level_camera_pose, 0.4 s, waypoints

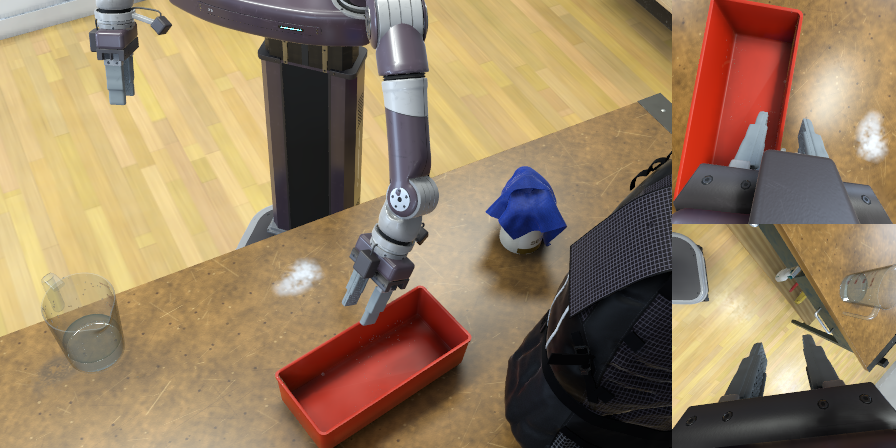R -386 1083 1226, -2 91 -41, -7 -41 -91, 45. L 43 1222 850, -35 88 -33, -58 7 81, 40. Camera 2260, 0 76 65, 100 0 0
R403771556498591459493459409045 L511805462465588467442507581040

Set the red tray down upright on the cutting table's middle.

L516790467465588468442506581040
